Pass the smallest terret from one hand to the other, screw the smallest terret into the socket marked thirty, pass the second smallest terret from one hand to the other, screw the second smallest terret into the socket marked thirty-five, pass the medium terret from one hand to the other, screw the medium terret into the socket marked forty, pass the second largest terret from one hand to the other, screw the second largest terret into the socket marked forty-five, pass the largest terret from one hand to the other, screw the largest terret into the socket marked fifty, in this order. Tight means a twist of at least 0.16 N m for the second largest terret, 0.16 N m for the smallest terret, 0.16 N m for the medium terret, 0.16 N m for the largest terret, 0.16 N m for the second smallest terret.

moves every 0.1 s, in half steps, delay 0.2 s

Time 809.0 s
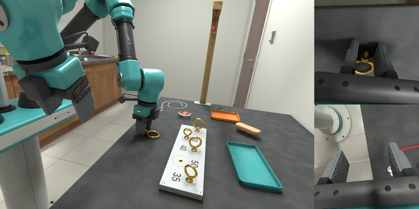C519 R460536330511592537596500473073 L493582399490599505547500589030

hold
L500500500500500500470
hold
hold
hold
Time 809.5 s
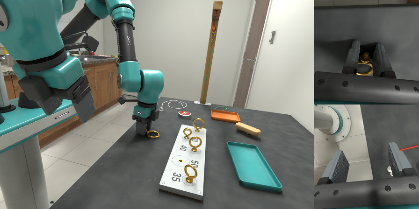C519 R460536330510592537596500473073 L493583399490599505547500588021

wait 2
L498492499
L498482499
L501468498
L503456499498504499500
L502452494491512501500
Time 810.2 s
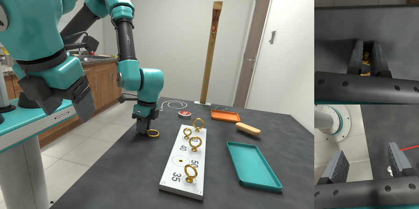C519 R460536330510592537596500473073 L492581399490599505547500588017

R502500501 L501456490482522503500
R508500509 L503462484474536502500
R519498521505500497500 L504470480468544500500
R534496538512500495500 L503474476465548499500
R548494555518500495500 L503474476461552496500
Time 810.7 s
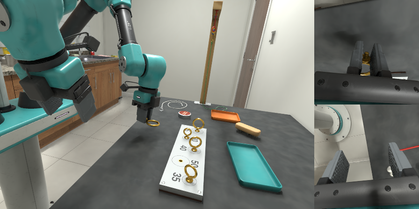C519 R461536330511592538596500473073 L493569397489599494561512578017

R558492567520500496500 L505474477461550492500
R564490575523500493500 L505474477461550490500
R566490576523500493500 L503474476460548487500
R566490576523500493500 L503472476459548485500
R562494574523500493500 L505472477458546480500
